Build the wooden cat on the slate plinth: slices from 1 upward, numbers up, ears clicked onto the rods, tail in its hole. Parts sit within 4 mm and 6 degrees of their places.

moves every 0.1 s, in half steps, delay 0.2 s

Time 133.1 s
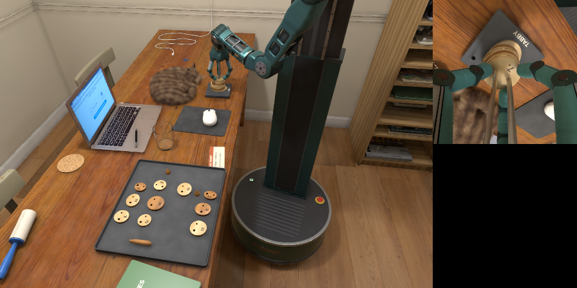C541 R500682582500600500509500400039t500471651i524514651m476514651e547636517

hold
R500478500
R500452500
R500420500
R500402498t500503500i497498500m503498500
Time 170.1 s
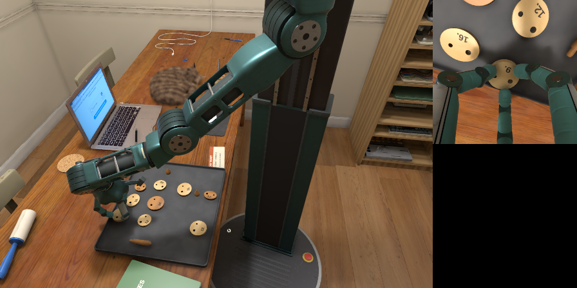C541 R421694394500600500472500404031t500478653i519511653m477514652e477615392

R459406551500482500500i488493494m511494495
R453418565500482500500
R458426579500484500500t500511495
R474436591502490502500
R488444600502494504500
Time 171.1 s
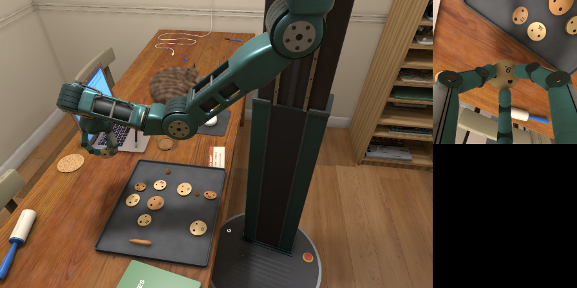C541 R413657429497600501491500400031t500479653i519511653m476514652e476616409

R560478597502504500500
R562482595502504498500
R564484595502504498500
R566488592502504498500
R568490592500504498500
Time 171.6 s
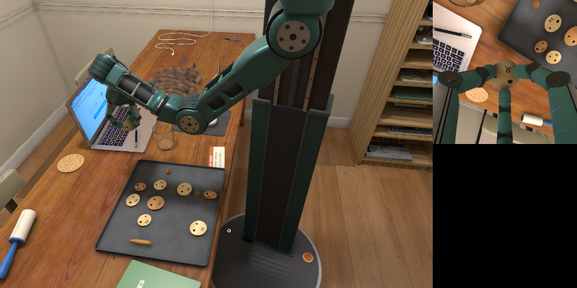C541 R427651454496600502487501401031t500479653i519511653m476514652e484622421

R572492590500506496500
R574494590500506496500
R576498586500506498500
R578502584498508498500
R576506584498510498500
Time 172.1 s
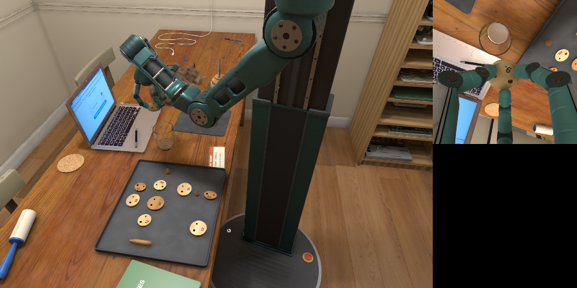C541 R445649478498600502483501401031t500479653i519511653m476514652e492625432

R568510584498510498500
R550514571500508498500
R527514553
R511508528
hold
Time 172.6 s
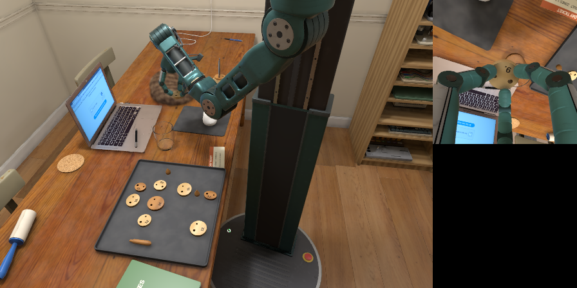C541 R463651498500600499476499403031t500479653i519511653m476514652e500626443

hold
hold
hold
hold
B497500500
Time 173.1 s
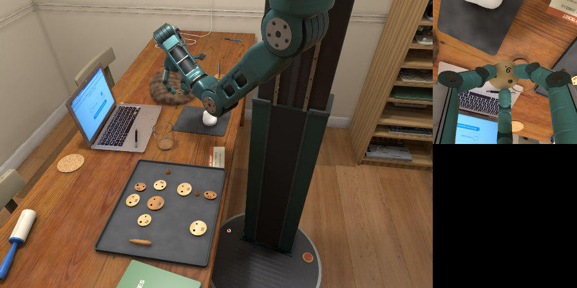C541 R464652502500600500475500403031t500479653i519511653m476514652e501625444

B489500500
B477500499
B465500498
R504502508 B454500497
R504502508 B445500496
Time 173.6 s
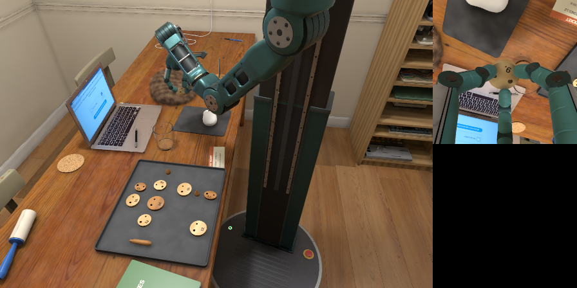C541 R466652507500600501475501403031t500479653i519511653m476514652e503626448

B437500496
B433500496
B431500496
B431501495
B433501495
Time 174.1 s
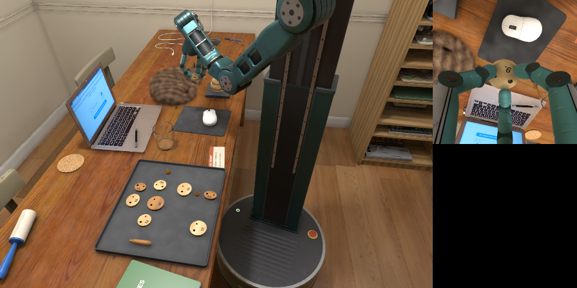C541 R478652536500600500474500403031t500479653i519511653m476514652e514626475

B439500497
B446500499
B455500498
B466500498
B478500499
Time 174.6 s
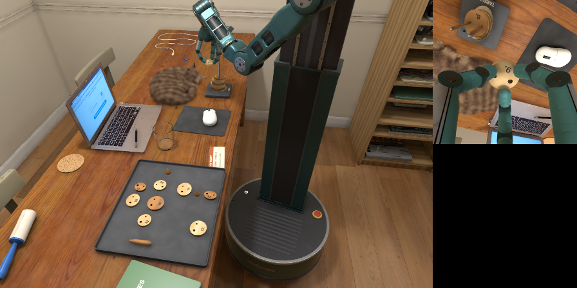C541 R492652567500600500473500404031t500479653i519511653m476514652e526626505

hold
hold
hold
hold
hold
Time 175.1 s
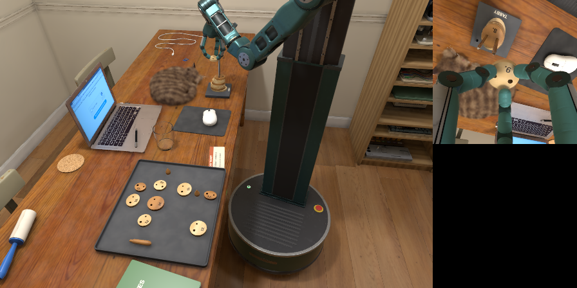C541 R495652574500600500472500404031t500479653i519511653m476514652e531626515

hold
hold
hold
hold
R514500520
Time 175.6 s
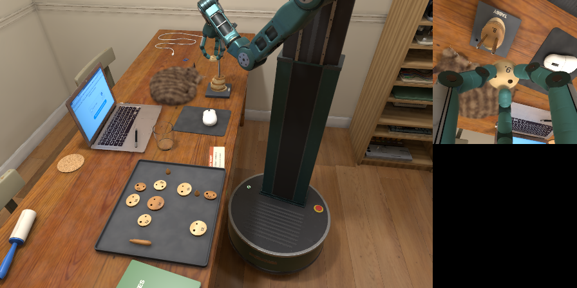C541 R495652574500600500473500404031t500479653i519511653m476514652e530626515

R529504539
R535512547
R529516539
R517512522
R506504508
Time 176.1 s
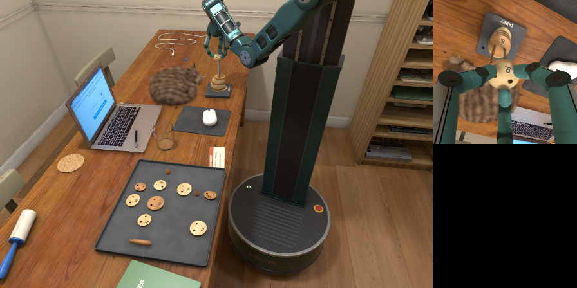C541 R500653580500600500472500404031t500479653i519511653m476514652e533625517

hold
hold
R500502500
R500504500500498500500
R500508498
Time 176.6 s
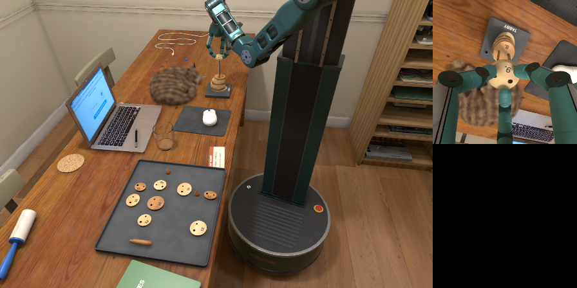C541 R502654582500600500473500404031t500479653i519511653m476514652e534625519

R500510498
R500512498
R500510500
R500512500
R500512500
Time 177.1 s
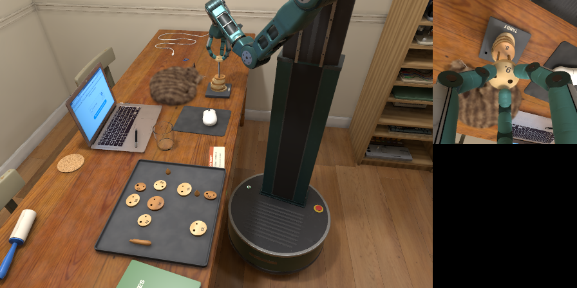C541 R502656582500600500473500404031t500479653i519511653m476514652e534626518

R500510500
hold
hold
hold
R500520500
R500542500
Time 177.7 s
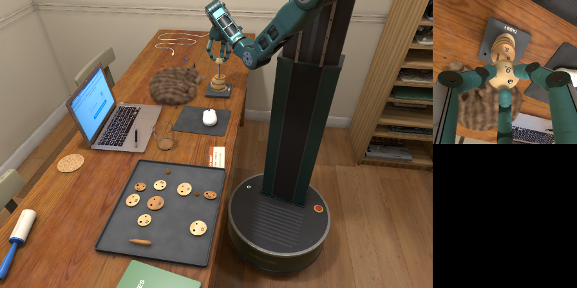C541 R502659582500600500473500404031t500479653i519511653m476514652e535626517

R500566500
R500576500
R500572500
R500554500m511494496
R500530500t500506497i493496496m508496497
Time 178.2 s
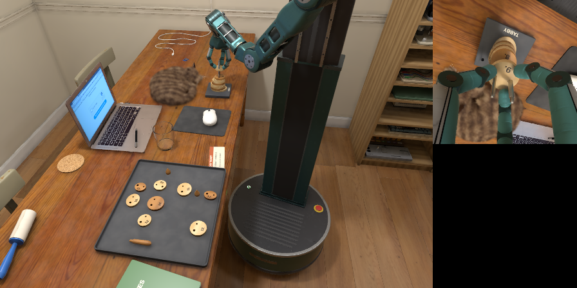C541 R502670582500600500473500404031t500479653i519511653m476514652e537628515

Rt500497499i501501499m501499499
Rt500491500i507504500m497502500
Rt500490500i508505500
Rm496502501
Ri503502500
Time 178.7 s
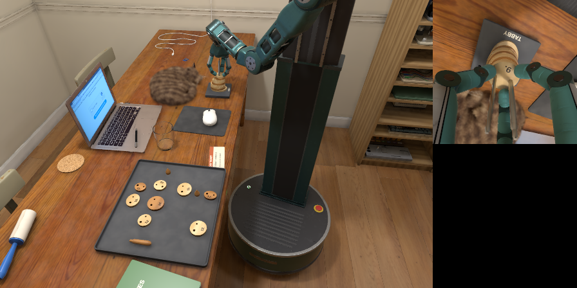C541 R502678582500600500473500404033t500476652i521512652m477514652e538629514

hold
hold
hold
R500476500
R500450500t500502500i498499500m503498500
R498416500m502499499
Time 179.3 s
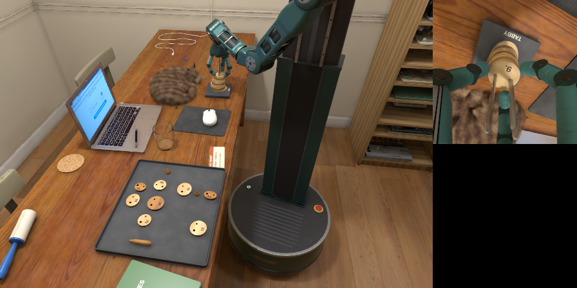C541 R502678582500600500473500404046t500469652i527516652m473516653e538629514

R498400494t500505499i494496498m507496498
R489402472500498500500t500503500i497499500m502499500
R481422442500494500500t500502499i497498499m504498499
R472454413500488500500t500500501i501500501m499501501
R466482393498484498500t500502500i498499500m502499500
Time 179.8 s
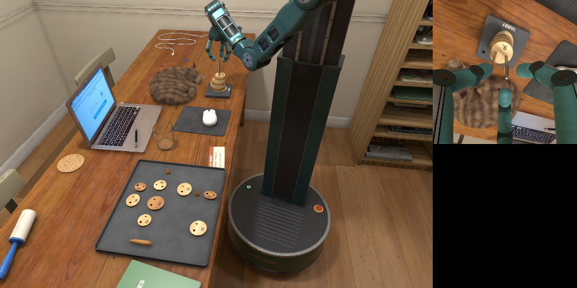C541 R500656579499600501474501403036t500473652i523513652m478513652e535627516

R463500385498482498500t500500501i501500501m498501501
R465506383500480500500
R467510385500480500500
R467512385498478500500
R467514385498478500500
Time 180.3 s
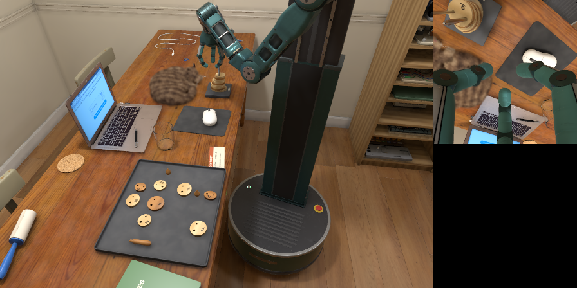C541 R492653552499600502489502401037t500473653i523513652m477513652e533632503

R467516385498478500500
R467518385498478500500
R467520387500476500500
R469522389500476500500
R471524387498476502500
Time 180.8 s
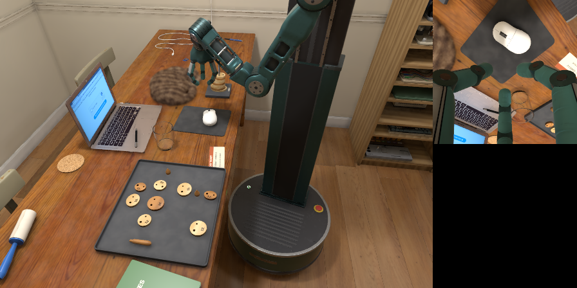C541 R483656523499600502508502400037t500473653i523513652m476514652e536637488

R475526387498476500500
R475526387498476500500
R473528389498476500500
R471530389498476500500
R467532391498476500500
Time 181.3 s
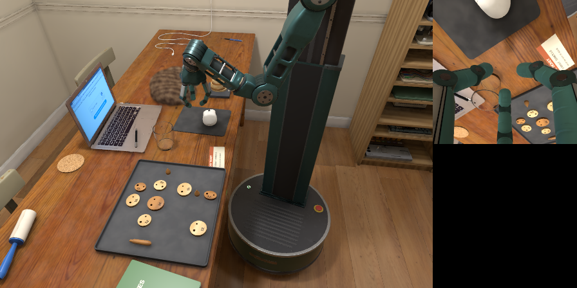C541 R476663494499600502529502404037t500473653i523513652m476514652e538639477

R463534391498476500500
R458536393498478500500
R454538397498478500500
R450538399498480500500
R448540401498480500500
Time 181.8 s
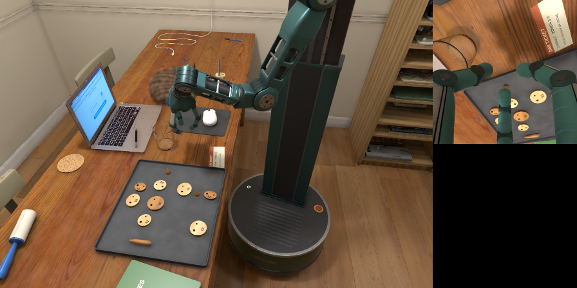C541 R466671466499600501548502412037t500473653i523513652m476514652e536637468

R446542403498482500500
R448548405498484500500
R452552407498484500500
R458556413498486502500
R470550433498490502500
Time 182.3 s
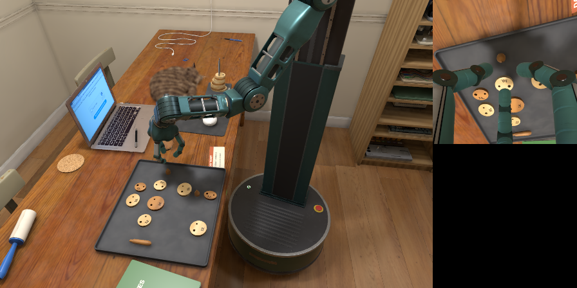C541 R453683441501600501562500421037t500473653i523513652m476514652e525630457

R483540454
R491522478
R496508494
hold
hold
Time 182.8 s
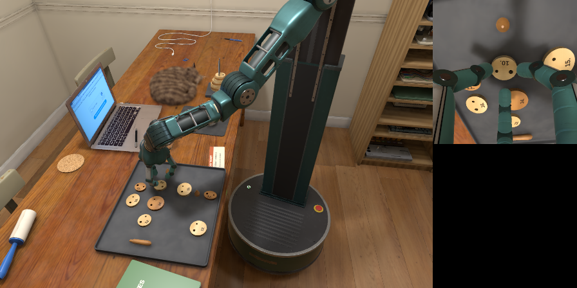C541 R448693428500600500566500425037t500473653i523513652m476514652e515619447

hold
hold
R498510496
R498520492
R498526492
R500526494
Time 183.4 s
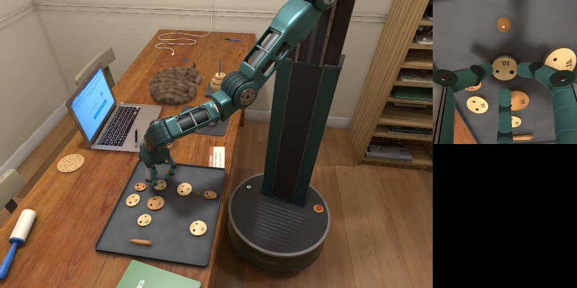C541 R448694428500600500566500425037t500473653i523513652m476514652e515619447

R500520496
R502514498
R502508500
hold
R500502500
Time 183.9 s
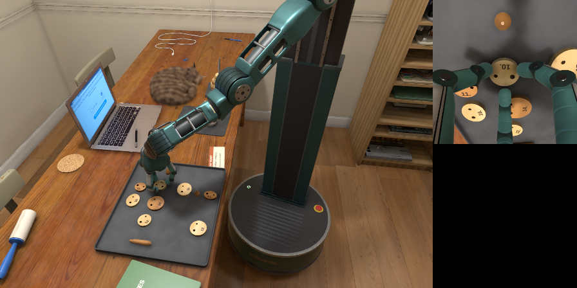C541 R447699427500600500566500425037t500473653i523513652m476514652e511614444

Rt500503500i498499500m502499500
Rt500505500i496497500m504498500
Rt500505500
Rt500506500i500500499m504497500
Rt500506500i501500500m499500500
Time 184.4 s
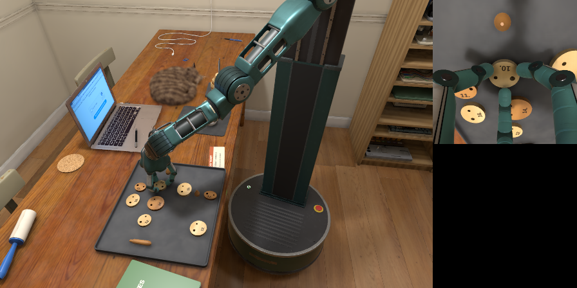C541 R447700427500600500566500425034t500475653i522513653m478513653e511614444

Rt500506500
Rt500502499i498499500m503498499
Rt500504497i493496497m508495497
R502504500t500506496i489494495m512493495
Rt500508496i489493495m513492494
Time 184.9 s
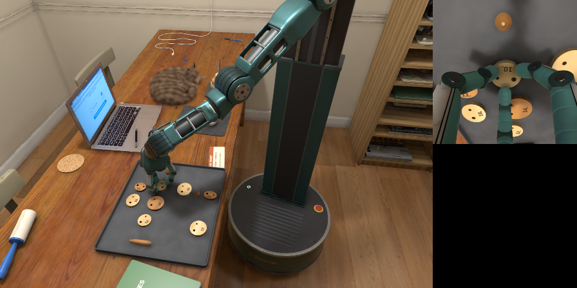C541 R447699427499600500566500425029t500482653i522512653m479512653e511614444

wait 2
R502498502
R502492502
R500474502
R500452504
R504430516500502500500
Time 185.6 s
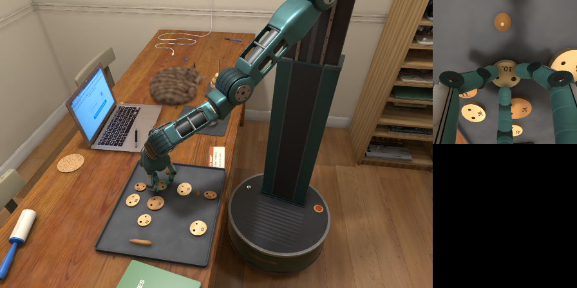C541 R447699427500600500566500425028t500481652i521512652m479512653e512615444

R511416530500504500500
R515412550500508500500
R518416568500514500500
R520426584500520500500
R522434594500522502500
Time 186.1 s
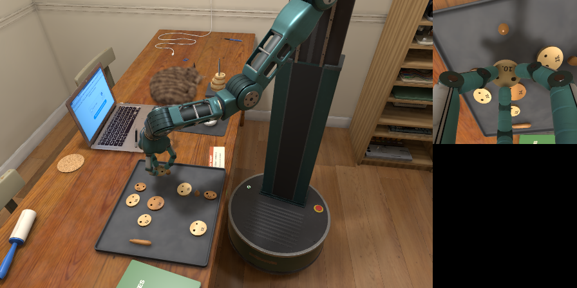C541 R449681433499600500564500423028t500481652i521512652m479512653e519624450

R522444600500522502500
R520452604502522502500
R521458608502522502500
R521464608502522502500
R519470608502524502500
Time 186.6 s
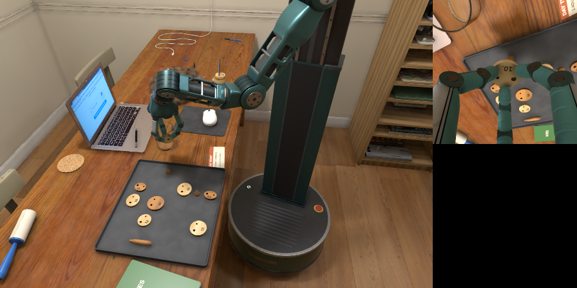C541 R455665456497600499549501413028t500481652i521512652m479512653e524630461

R519472610502524504500
R521476610502524504500
R523478612502524502500
R525482609502524502500
R527484609502524502500
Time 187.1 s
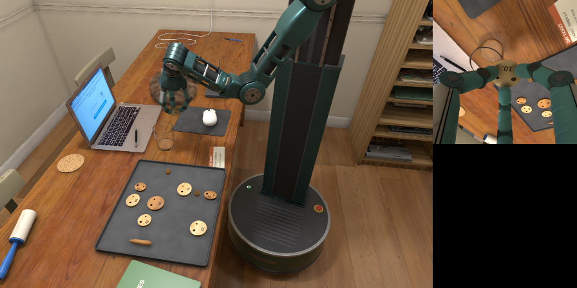C541 R460657484493600501531503405028t500481652i521512652m479512653e526633472

R531486609502524500500
R535486609502524500500
R536488607502526500500
R540490607502528500500
R542492605502528498500
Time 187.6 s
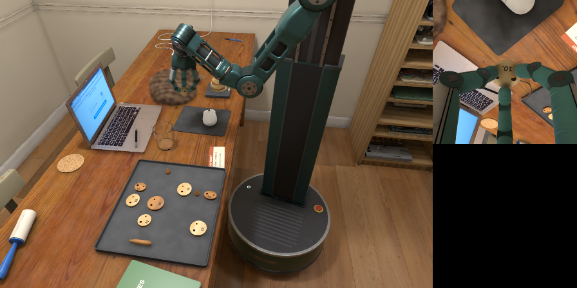C541 R467653512493600503510504401028t500481652i521512652m479512653e527633483

R546494603500528498500
R550496603500528498500
R552496601500530498500
R552496601498530496500
R554500601498530496500
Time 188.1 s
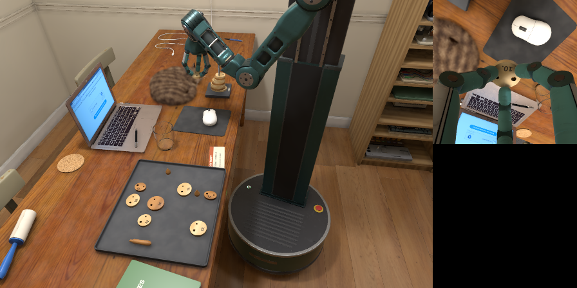C541 R479651539495600504485504401028t500481652i521512652m479512653e528632495

R554502601498530496500
R552504601496530496500
R548506601496530498500
R546510601496528498500
R538512583498518498500
